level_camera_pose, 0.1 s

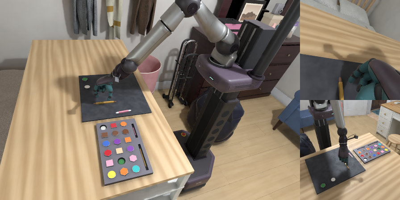R -161 631 736, -5 100 -9, -98 -3 19, 30, tips 15 15 125, 15 78 126, 7 43 74, -10 41 66, -21 40 59. Base. Camera 1591, 9 64 76, 99 -14 0
R460658434495600491402497519030t500500500i500500500m500500500r500500500l500500500 B500500500

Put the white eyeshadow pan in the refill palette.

R449658446497600495402498517031m500500499l501500501
